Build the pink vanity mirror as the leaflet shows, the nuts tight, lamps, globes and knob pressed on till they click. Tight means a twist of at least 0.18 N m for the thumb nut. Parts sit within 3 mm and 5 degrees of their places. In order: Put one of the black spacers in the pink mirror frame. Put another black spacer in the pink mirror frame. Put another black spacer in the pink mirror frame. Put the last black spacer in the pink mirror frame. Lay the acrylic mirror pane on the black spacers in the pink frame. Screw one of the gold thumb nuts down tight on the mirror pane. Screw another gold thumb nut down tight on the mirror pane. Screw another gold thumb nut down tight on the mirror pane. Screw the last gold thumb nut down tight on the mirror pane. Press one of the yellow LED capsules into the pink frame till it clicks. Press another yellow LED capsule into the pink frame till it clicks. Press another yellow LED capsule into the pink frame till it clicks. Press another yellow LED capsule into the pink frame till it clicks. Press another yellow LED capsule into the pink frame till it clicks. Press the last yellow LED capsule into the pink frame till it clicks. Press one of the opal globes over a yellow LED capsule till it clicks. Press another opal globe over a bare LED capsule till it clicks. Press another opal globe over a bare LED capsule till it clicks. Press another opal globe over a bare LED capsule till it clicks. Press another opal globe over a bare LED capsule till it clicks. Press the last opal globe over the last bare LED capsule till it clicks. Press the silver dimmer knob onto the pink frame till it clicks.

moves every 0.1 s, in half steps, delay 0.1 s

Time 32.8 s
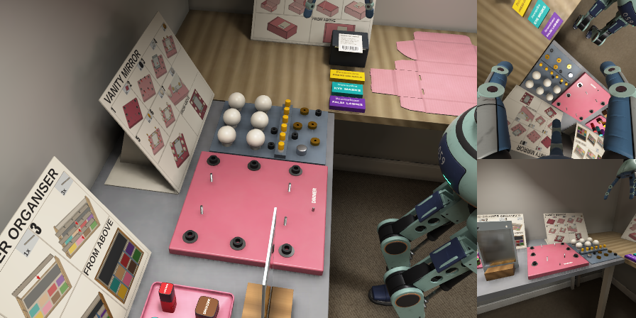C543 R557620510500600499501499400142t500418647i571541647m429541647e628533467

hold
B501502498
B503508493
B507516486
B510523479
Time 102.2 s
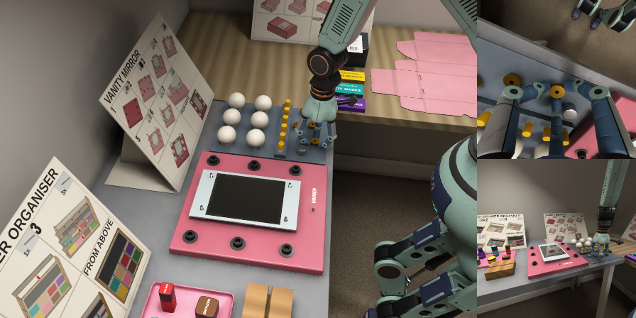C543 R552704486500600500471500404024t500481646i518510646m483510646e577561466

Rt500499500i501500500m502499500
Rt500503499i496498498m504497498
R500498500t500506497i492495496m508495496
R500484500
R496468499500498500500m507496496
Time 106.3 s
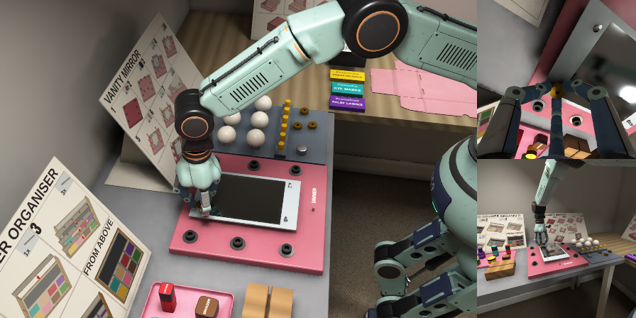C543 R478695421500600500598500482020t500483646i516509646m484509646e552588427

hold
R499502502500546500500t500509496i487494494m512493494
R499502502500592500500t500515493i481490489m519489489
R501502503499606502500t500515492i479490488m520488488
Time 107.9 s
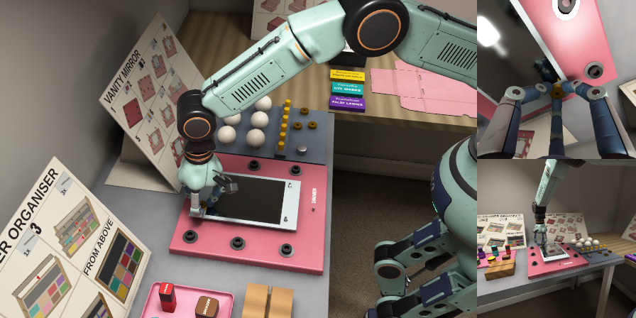C543 R479696421500600500403500477018t500484646i516509646m485509646e553587427

R500502500500610500500
R498502499500610500500
R498502499500610500500
R498502499499608502500
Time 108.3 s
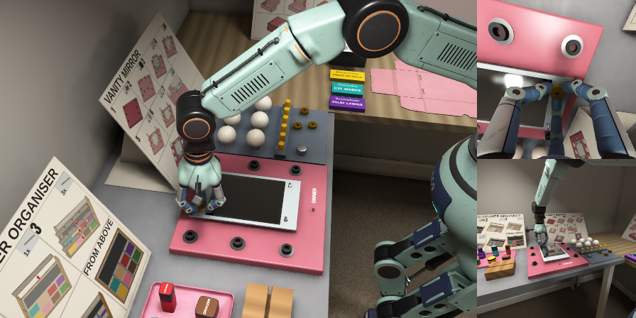C543 R479696421500600500418500557019t500484646i515509645m485509646e552587427

R498502499499608502500
R498502499499610502500
R498502499500610500500
R499502502500608500500
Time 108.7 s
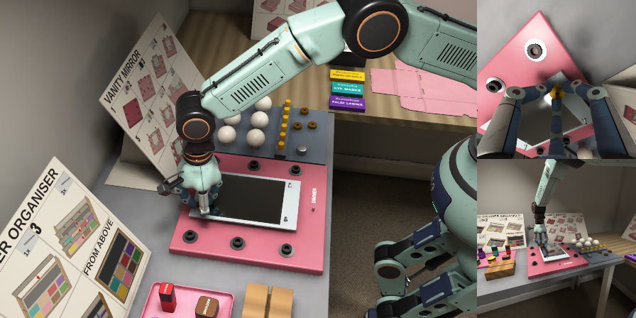C543 R479696421500600500487500599019t500484646i515509646m484509646e552588427

R499502502499610502500
R499502502499612502500
R499502502500608500500t500511495i484494492m516490491
R499502502500610500500t500504499i494498498m506497498
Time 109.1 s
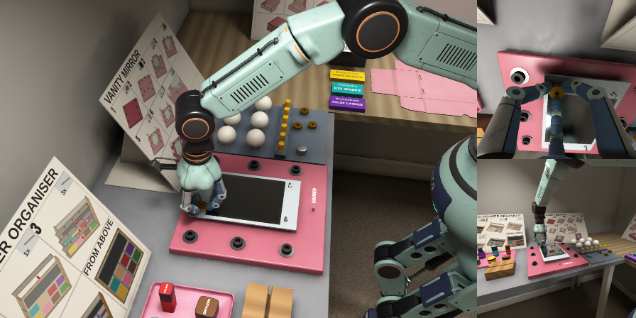C543 R478696421500600500564500577019t500484646i515509645m484509646e552588427

R500502500500594500500t500499500i501500500m499501500
R500502500500518500500t500497500i503502500m497501500
R500504500500436500500t500496500i503502500m496502500
R500502500500396500500
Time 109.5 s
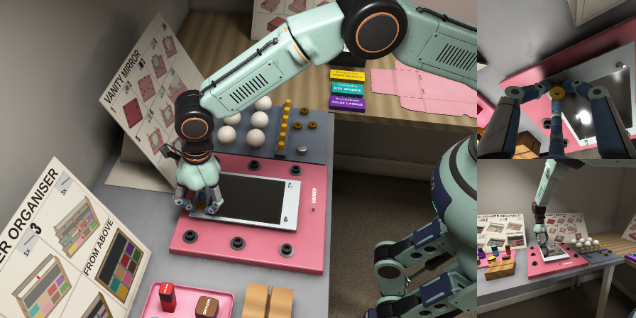C543 R478696421500600500587500550024t500481646i517510646m482510646e552588427

R500500500500388500500t500498500
R500500500502390501500t500498500
R500500500500392500500i501501500
R500498500501390498500
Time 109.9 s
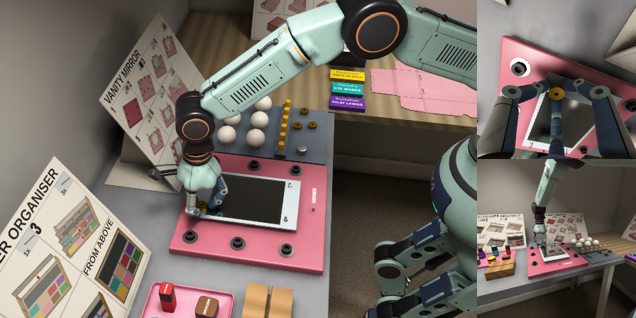C543 R478696421500600500522500598028t500478646i519511646m480511646e552588427

R499500502501390498500
R500500500500392500500t500499500m499500500
R500500500500388500500i501500500
R500500500500390500500t500498500
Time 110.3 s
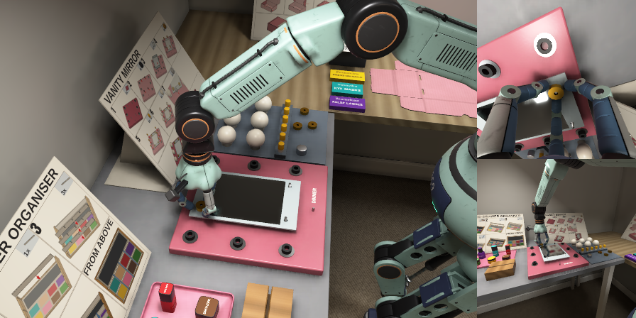C543 R478696421500600500443500582030t500477646i520512646m480512646e552588427

R500500500501388498500m499501500
R500500500501388498500
R500500500501390498500
R500500500500390500500
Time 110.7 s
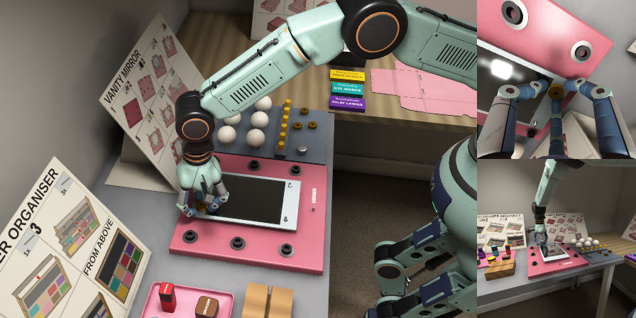C543 R478696421500600500401500512032t500476646i521512646m479512646e552588427

R500500500500390500500
R500500500501390498500
R500500500501390498500
R500500500500390500500
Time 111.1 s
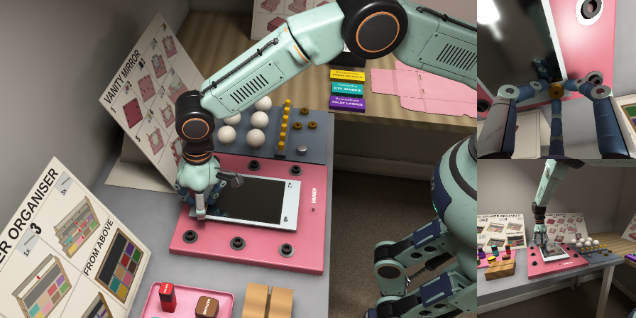C543 R478696421500600500424500435033t500476646i521512646m479512646e552588427

R502498501500390500500
R502498501501388498500
R500500500501390498500t500504500i497498500m504498500
R500502500500392500500
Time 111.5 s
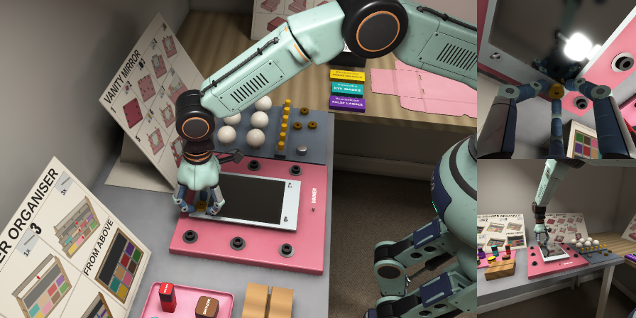C543 R479696421501600500498500400033t500476646i521512646m479512646e552588427

R500502500500398500500
R500500500500438500500t500504500i496498500m504498500
R500500500500478500500t500504500m504498500
Ri496498500m504498500
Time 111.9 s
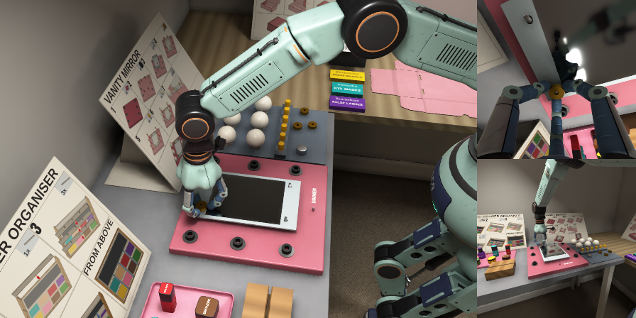C543 R479696421500600500554499416024t500480646i517509646m483510646e552588427

Rt500501500i499500500m501499500
R500500500500508500500t500506497i491495496m509494495
R500500500500542500500t500513493i484491490m517490490
R500500500500580500500t500517491i479488487m521487486
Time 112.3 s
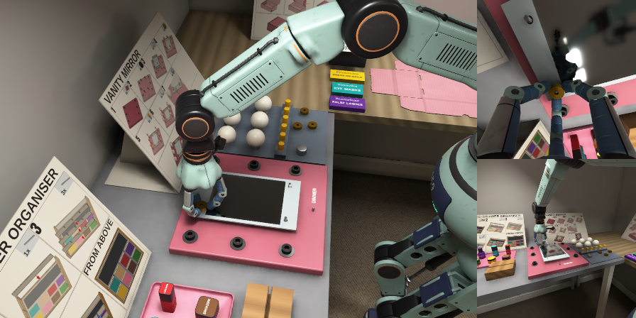C543 R479696421500600500549499413021t500481646i516509646m484510646e552588427

R500500500500600500500m520488487
R500498500500604500500i480490488
R500498500499604502500m519488488
R500498500499602502500m519487488
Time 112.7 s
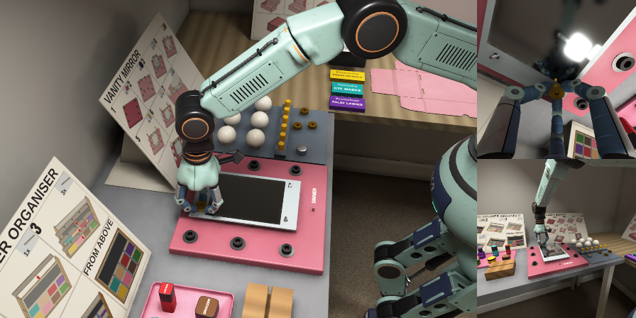C543 R479696421500600500478500403019t500483646i516507646m486510646e552588427

R500498500500600500500
R500498500500604500500
R500498500500602500500
R500498500500602500500i479492488
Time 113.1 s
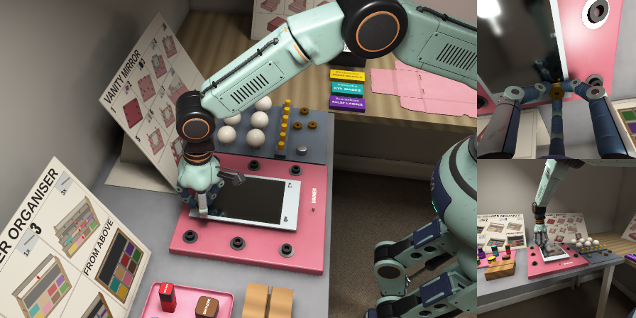C543 R479696421500600500416500445019t500483646i516507646m486510646e552588427

R500498500499602502500
R500498500499604502500
R500498500500604500500m518486489
R500498500500604500500
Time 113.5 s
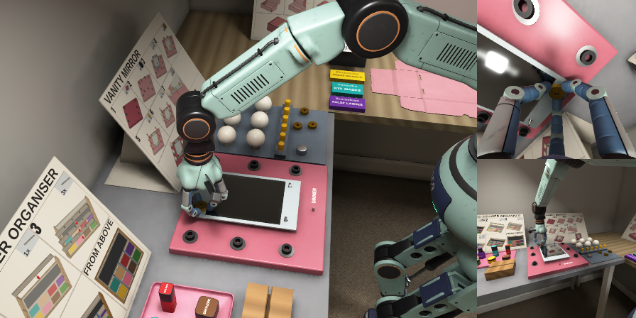C543 R479696421500600500402500519019t500483646i516507646m485510646e552588427

R500498500499602502500
R500498500499600502500
R500498500500602500500
R500498500500602500500
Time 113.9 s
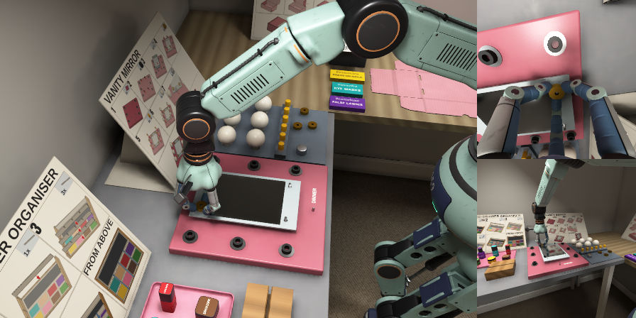C543 R479696421500600500443500582019t500482646i515508646m485509646e552588427

R500498500499602502500
R499498502499604502500
R499498502500602500500
R500498500500602500500
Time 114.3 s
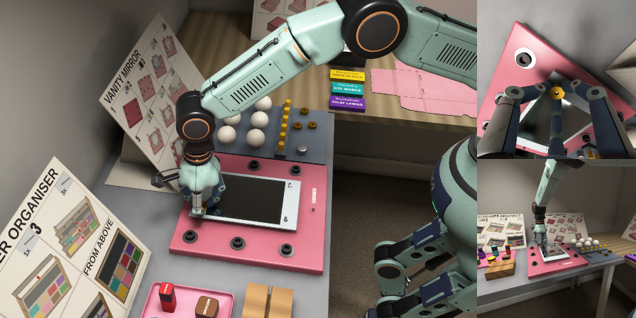C543 R479696421500600500517500599019t500482646i515508646m485509646e552588427

R500498500499602502500
R500498500499602502500t500512494i484494491m515490491
R500498500500602500500t500504499i494498498m505496498
R500498500500588500500t500499500i501500500m499500500
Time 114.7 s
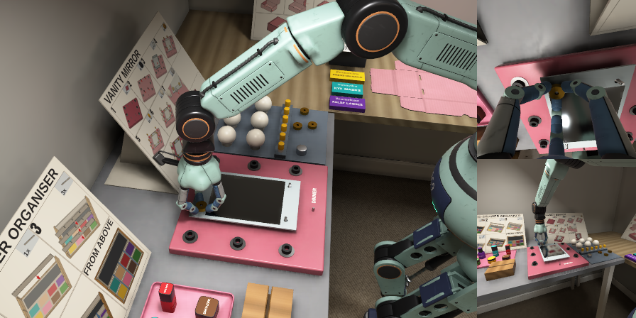C543 R479696421500600500581500559019t500482646i515508646m485509646e552588427

R500500500502512501500t500497500i503502500m497501500
R500500500502434501500t500496500i503502500m496501500
R500500500500396500500
R502500501501390498500
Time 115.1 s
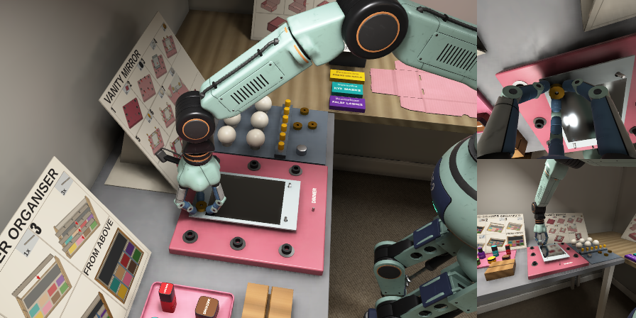C543 R479696421500600500576500565026t500479646i518510646m481510646e552588427

R502500501501388498500i501501500m498502500
R500500500500392500500t500499500i501501500
R500500500500388500500i502502500
R500500500501390498500t500499500
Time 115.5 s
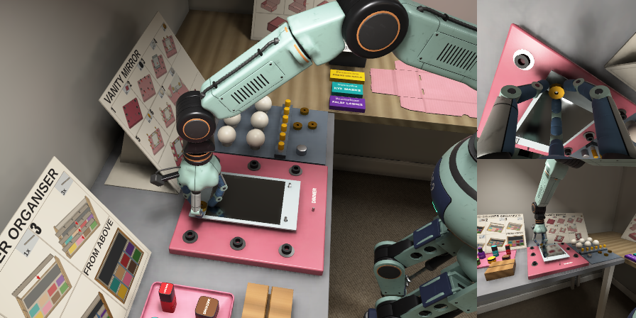C543 R479696421500600500502500600030t500477646i520511646m479512646e552588427

R500500500501388498500t500499500
R500500500501390498500
R500500500500390500500
R500500500500390500500
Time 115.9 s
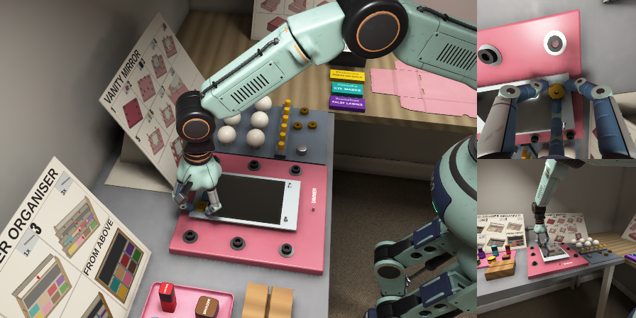C543 R479696421500600500427500569032t500476646i521512646m479512647e552588427

R500500500501390498500
R500500500501392498500
R500500500501390498500
R500500500501390498500
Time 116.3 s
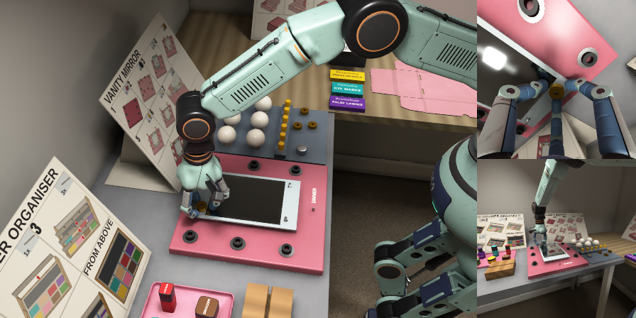C543 R479696421500600500400500493032t500476646i521512646m479512647e552588427

R500500500500388500500
R500500500500388500500
R500500500501388498500
R500500500501390498500
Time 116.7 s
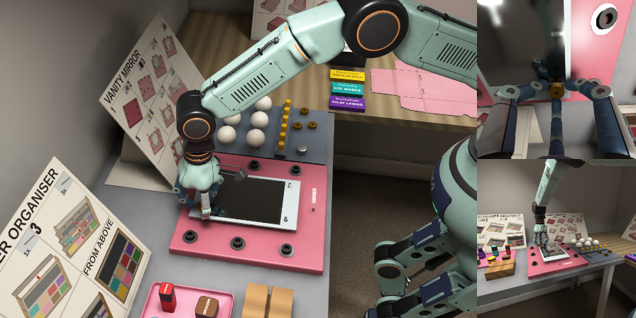C543 R479696421500600500439500421032t500476646i521512646m479512647e552587427

R500500500500390500500
R500500500500388500500t500504500i496498500m504497500
R500500500500390500500
R500500500500398500500t500504500
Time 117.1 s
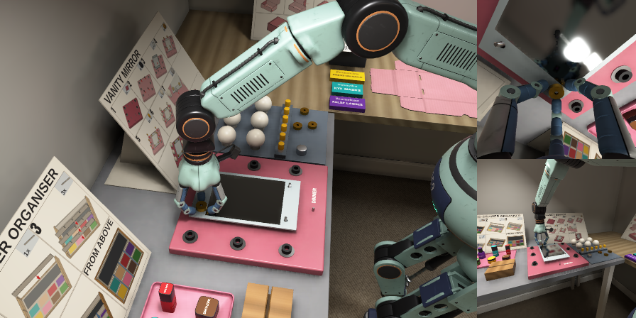C543 R479696421500600500518500402029t500478646i520511646m480511647e552588427

R500500500502436501500t500504500i496498500m504498500
Rt500504500i496498500m504498500
Rt500505500i496498500m500501500
R500500500t500503499i496498498m505498498
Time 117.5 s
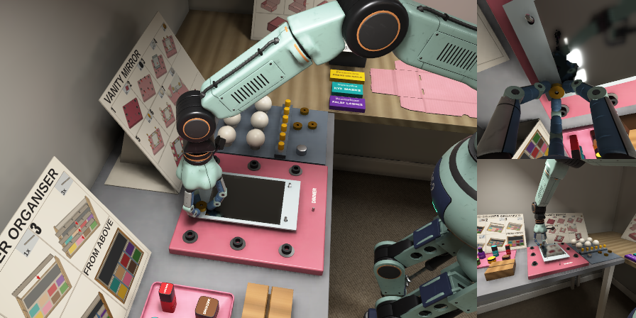C543 R479696421500600500554500416022t500481647i516510647m483509647e552587427

R500500500501508498500t500509495i488493493m513493493
R500500500500546500500t500514492i482489489m520489488
R500500500499588502500t500511494i486491492m516491491
R502498501499608502500t500512494i485492491
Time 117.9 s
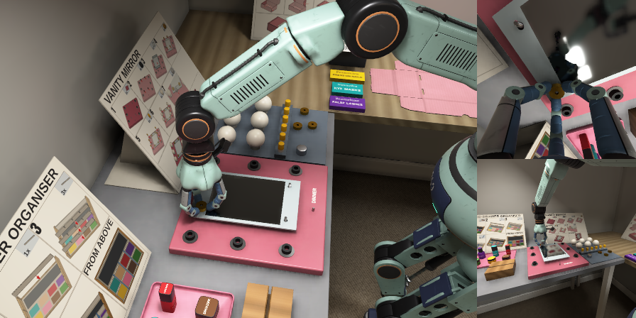C543 R479696421500600500532500405019t500483646i516509646m485508646e552588427

R500498500498608499500t500513494i482491490m517491491
R500500500498608499500t500515492i481489488m520489488
R500498500499612502500t500516492i480489488
R500498500499610502500
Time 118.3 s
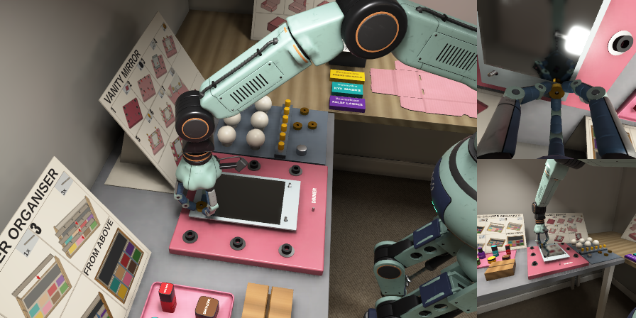C543 R479696421500600500452500412019t500483646i515509646m485508646e552588427

R500498500500610500500
R500498500500610500500
R501498498499612502500
R500498500499610502500
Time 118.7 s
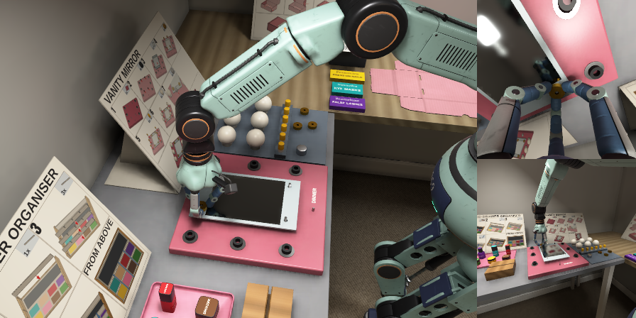C543 R479696421500600500403500476019t500483646i515509646m485508646e552588427

R500498500500612500500
R500498500500610500500
R500498500499610502500
R500498500499612502500
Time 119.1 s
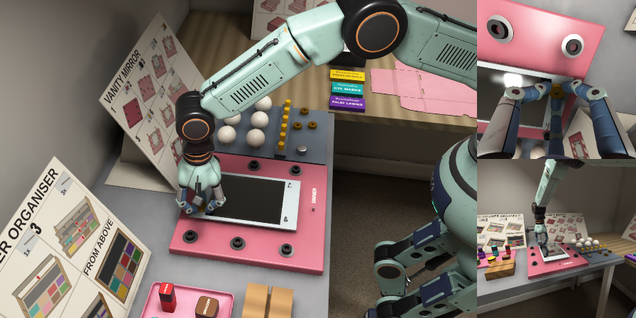C543 R479696421500600500417500555019t500483646i515509646m485508646e552588427

R500498500499612502500
R500498500500612500500
R500498500500608500500
R500498500499610502500
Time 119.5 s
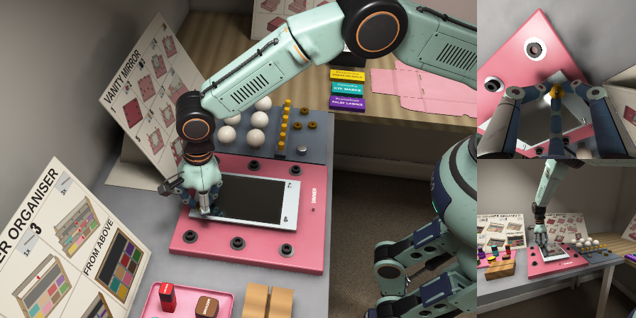C543 R479696421500600500486500599019t500483646i515509646m485508646e552588427

R500498500499610502500
R499498502500612500500
R499498502500608500500t500512494i484491491m515492492
R500498500500610500500t500504499i494497498m506497498
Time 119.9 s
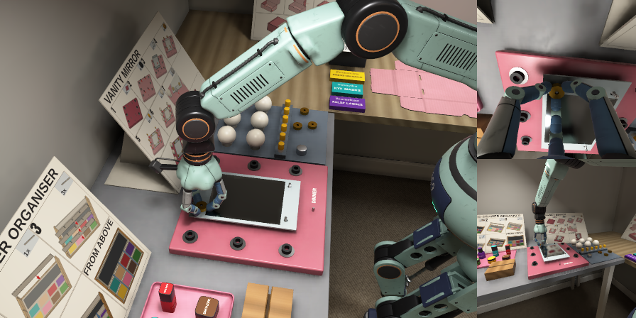C543 R479696421500600500563500577019t500483646i515509646m485508646e552588427

R500498500500596500500t500499500i501501500m499501500
R500498500502520501500t500497500i503502500m497501500
R500500500502434501500t500496499i504502499m496502499
R500500500500398500500
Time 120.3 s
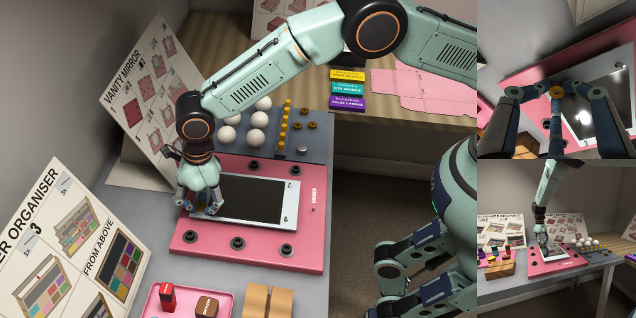C543 R479696421500600500587500550024t500480646i517510646m482509646e552588427

R502500501501388498500t500498500i502501500
R502500501501388498500t500498501m499501501
R500500500500390500500i501501501m499502501
R500500500500392500500
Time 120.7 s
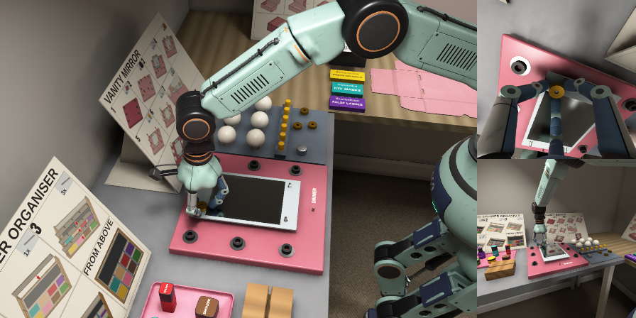C543 R479696421500600500521500598030t500477646i520511646m480511646e552588427

R500500500501390498500t500499500m499501500
R500500500501390498500
R500500500501390498500
R500500500500390500500
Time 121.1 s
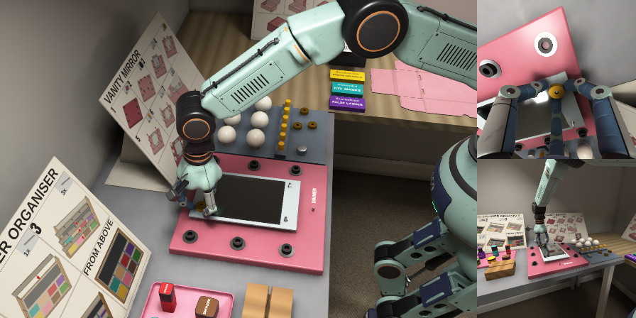C543 R479696421500600500443500582032t500476646i521512647m479512646e552588427

R500500500500388500500
R500500500501390498500
R500500500501390498500
R500500500501388498500
